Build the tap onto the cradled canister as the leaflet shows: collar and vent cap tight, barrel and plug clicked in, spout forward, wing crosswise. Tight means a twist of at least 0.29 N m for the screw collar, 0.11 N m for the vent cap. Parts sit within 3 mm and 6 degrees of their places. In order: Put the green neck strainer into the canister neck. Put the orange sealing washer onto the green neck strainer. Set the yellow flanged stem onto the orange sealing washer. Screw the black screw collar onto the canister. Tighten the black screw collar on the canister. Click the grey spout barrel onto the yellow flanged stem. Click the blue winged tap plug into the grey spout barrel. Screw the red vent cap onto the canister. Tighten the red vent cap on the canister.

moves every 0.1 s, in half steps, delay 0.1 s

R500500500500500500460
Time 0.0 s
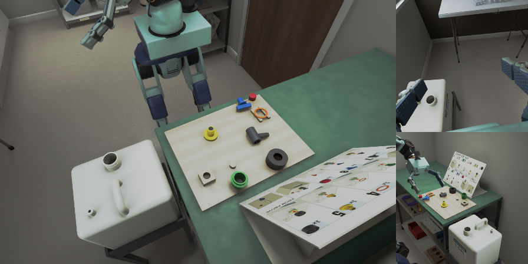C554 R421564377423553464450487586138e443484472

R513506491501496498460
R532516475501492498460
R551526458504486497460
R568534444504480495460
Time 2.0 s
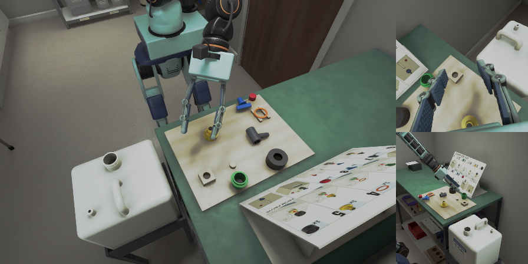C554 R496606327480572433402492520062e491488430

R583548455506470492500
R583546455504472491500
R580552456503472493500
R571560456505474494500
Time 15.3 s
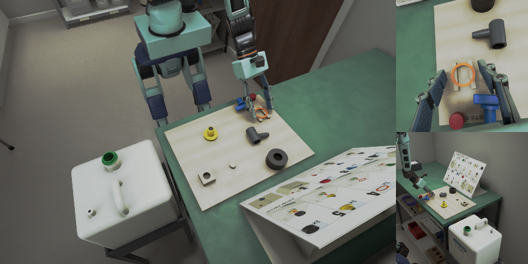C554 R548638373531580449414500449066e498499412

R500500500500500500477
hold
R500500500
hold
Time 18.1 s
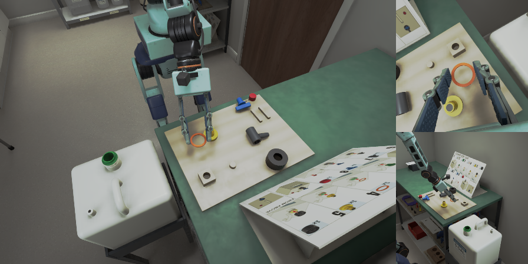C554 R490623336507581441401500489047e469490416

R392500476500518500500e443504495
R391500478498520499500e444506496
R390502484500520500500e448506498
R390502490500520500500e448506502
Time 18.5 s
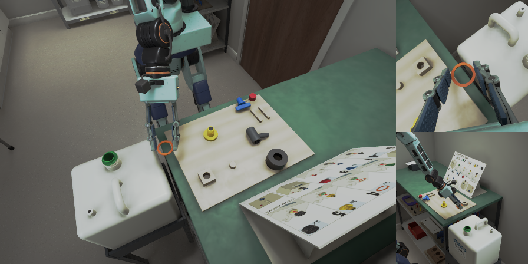C554 R466623330498580440400500503047e456491414

R390504495499520502500e450508503
R390506499499522502500e449510505
R390508504500522500500
R396514504500520500500
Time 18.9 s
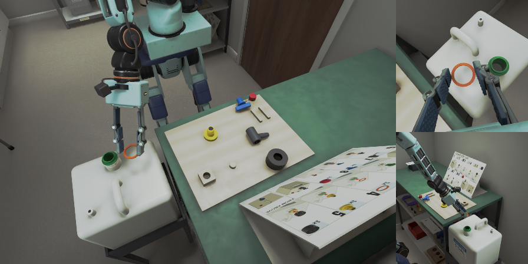C554 R442624329489580441402500519047e444493415

R423526504500516500500
R455534501499510502500
R480524500
R496508500
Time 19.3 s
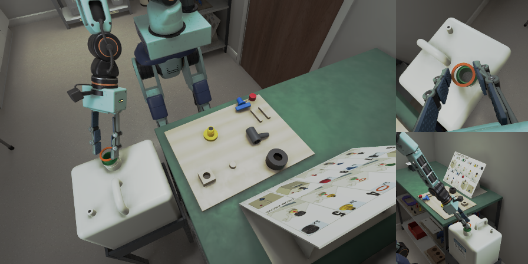C554 R425629330482580443405500530047e435497413

hold
R502500501
hold
R502500501503500499500
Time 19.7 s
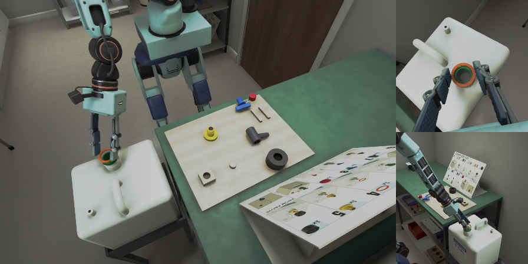C554 R424630330482580443405500530047e434498412

hold
R502502501
R502506501
R500508500
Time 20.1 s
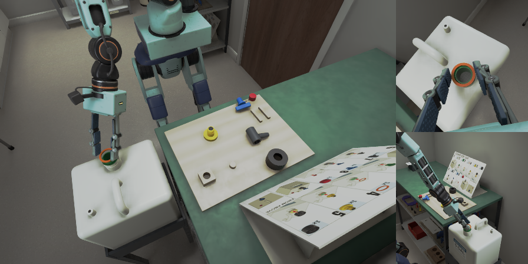C554 R424631330482581444405500530047e435497412

R498508499
R500506500
R500506500
R500508500
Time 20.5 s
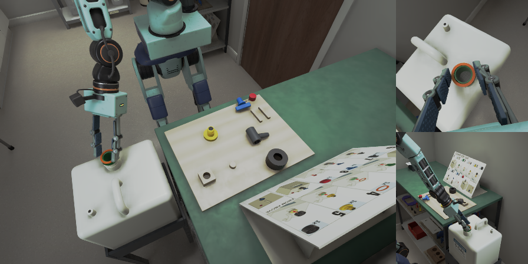C554 R425632330482581444405500530047e434499411

R500510500
hold
hold
hold
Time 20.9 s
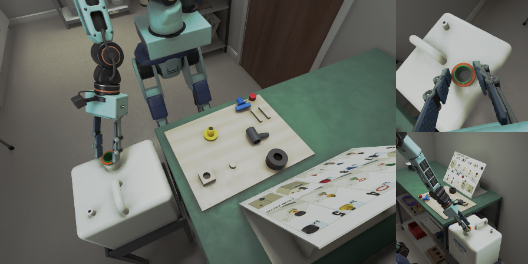C554 R425634330482581444405500530047e432500410

R500500500500500500513
hold
hold
hold
hold
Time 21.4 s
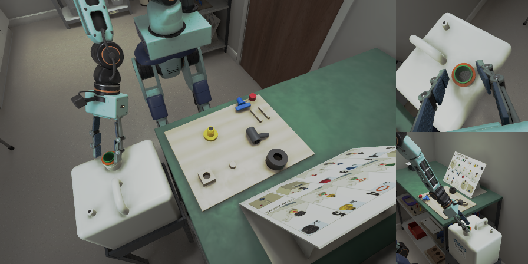C554 R425634330482581444405500530060e432500410

hold
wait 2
R504478506
R516456512500500500489
R550460512
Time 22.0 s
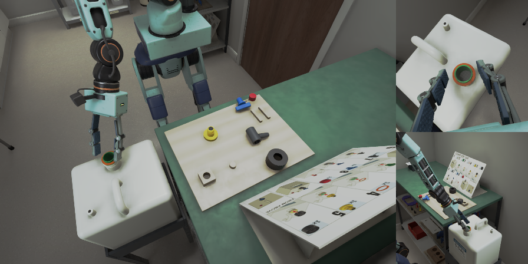C554 R425630331482581444405500530061e434498411

R583478508
R600490503
R606496505500500500500e551492491
R603500511e544496490
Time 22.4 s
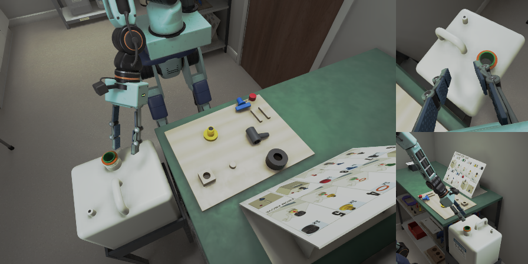C554 R443626332482581444405500530050e447493414

R602500513
R600498518
R598500526
R597500534498500499500
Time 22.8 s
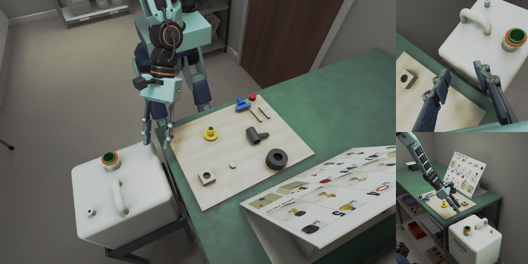C554 R465625336482581444405500530050e457492412

R597500539
R594498544
R592500550
R590502553
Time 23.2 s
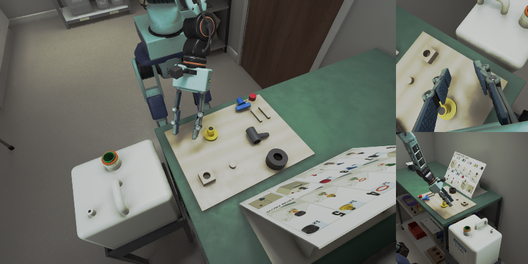C554 R486625345482580443405500530050e467492412

R583506548e536510490
R563514534e528516478
R542524520
R518518509
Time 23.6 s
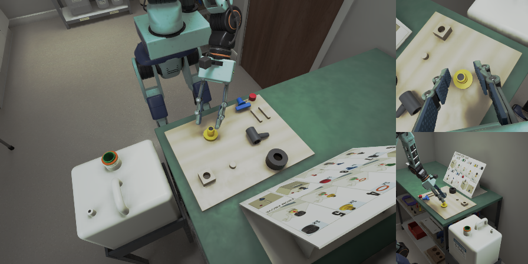C554 R502627353482580443405500530050e475494410

R505506503
hold
hold
R498518495
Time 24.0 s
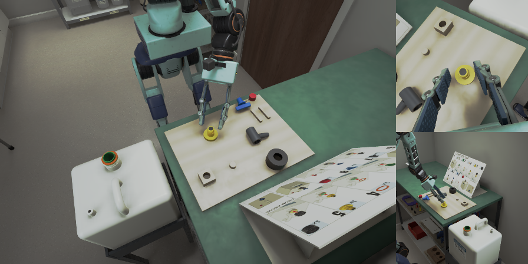C554 R504629354482580443405500530050e477496407

R497536492
R498542490
R499536493
R499522497
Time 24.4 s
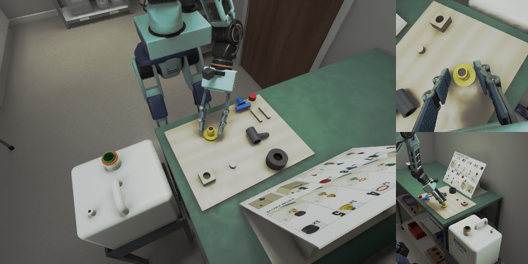C554 R503636352482580443405500530050e478500401

hold
hold
R500500500500500500460
R500500500500500500460
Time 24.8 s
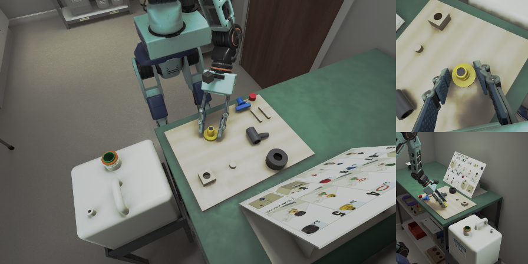C554 R503638352482580443405500530049e479502399

R500500500500500500460
R500500500500500500490
R500502500500500500490
R500500500500500500490
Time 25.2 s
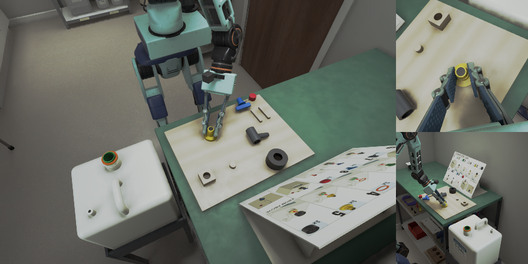C554 R503638352482580443405500530027e479502399

R500500500500500500471
hold
hold
hold
R498472499
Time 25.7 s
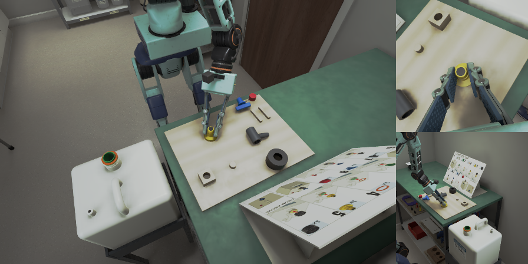C554 R503638352482580443405500530024e479502399

R492446494
R462448478
R431466454
R412482443
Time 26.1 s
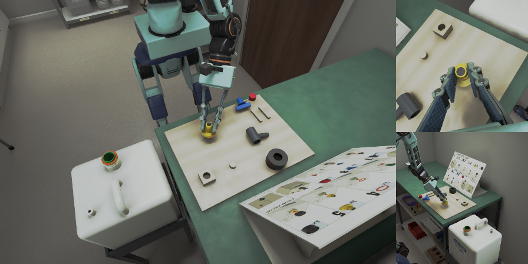C554 R500629350482580442405500530024e475496407

R406492442
R403498448e447500500
R399498452
R396498462
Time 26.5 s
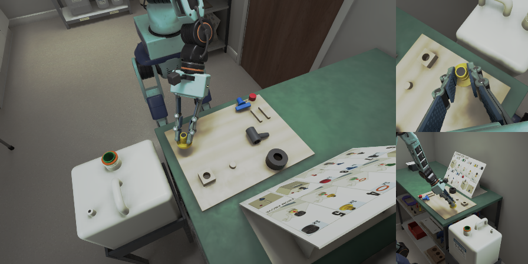C554 R480627338482580443405500530024e464493409

R394498466
R395498470
R398498477
R415498482
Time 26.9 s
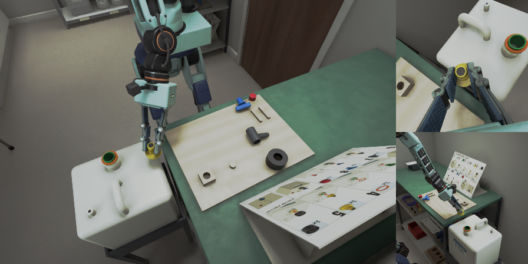C554 R456627331482580443405500530024e454494410

R435498487
R465500495
R490500498
hold
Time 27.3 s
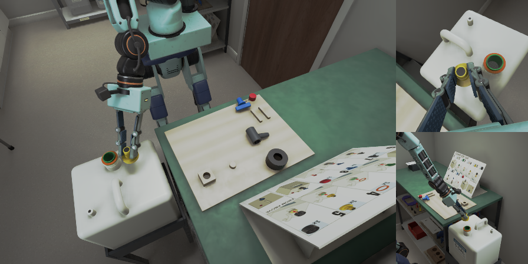C554 R442627328483580443405501530024e447494411

hold
R481500502
R460500505
R439502507
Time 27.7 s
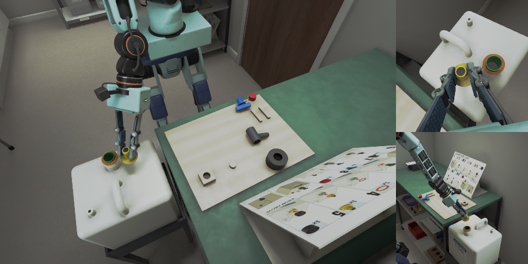C554 R441627328482580443405500530024e446494411

R428502508
R437500508
R455500506
R477506502e468508507
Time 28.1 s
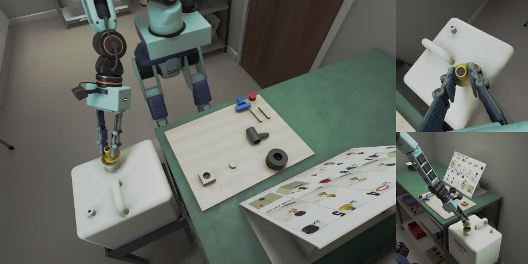C554 R427627330483580443405501530024e437495414

R492510498
R498510499
R502508501
R499506502
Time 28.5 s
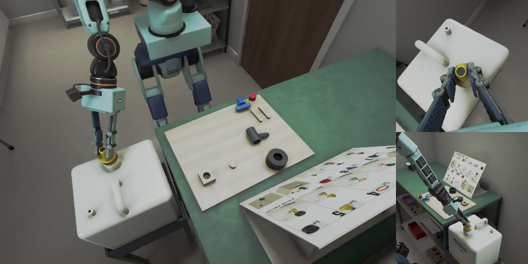C554 R424629330482580443405501530024e433497414

R500508500
R500510500
R500510500
hold
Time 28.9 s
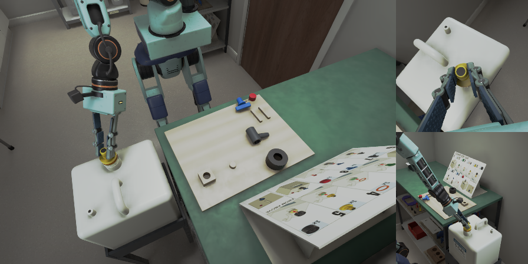C554 R424630330482580443405501530024e431498413

hold
R500500500500498500520
hold
hold
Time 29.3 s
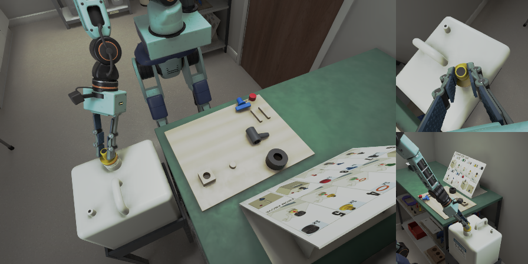C554 R424631330483580443405500530025e430499413

hold
hold
hold
R504476506
